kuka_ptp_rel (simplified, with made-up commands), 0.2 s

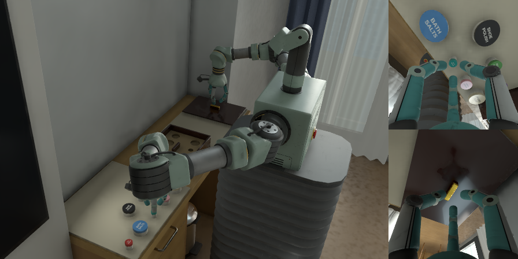R joints 93 70 -106 86 -115 91 -102, 464 -509 71, 0 0 -100, 0 -100 0, 32, tips 0 -24 147, 21 12 146, -20 12 147. L joints 100 64 -119 131 105 -86 -86, 357 300 65, 0 0 -100, 100 3 0, 29, tips 0 23 147, 19 -11 146, -19 -11 147. Torso joints 362. Base. Camera -150 1165 985, 34 -78 -52, -90 -42 5

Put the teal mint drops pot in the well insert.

R: GRIP(32.1)
L: PTP_REL {A1 -1.53, A2 -0.08, A3 -0.06, A4 -0.76, A5 -1.33, A6 1.12, A7 -0.52}
L: GRIP(29.3)
